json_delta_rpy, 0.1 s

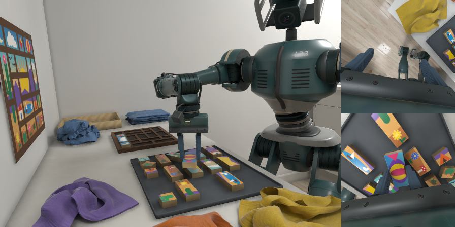R 491 -131 79, 0 0 -100, 54 -84 0, 36. L 394 283 295, 0 0 -100, 0 -100 0, 110. Base. Camera 1042 314 338, -72 -67 -18, -67 74 -6

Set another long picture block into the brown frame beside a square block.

{"right": {"position": {"x": -4.8, "y": -17.3, "z": 0.1}, "rotation": {"roll": 0.1, "pitch": -0.4, "yaw": -4.2}, "grip": 0.28}}
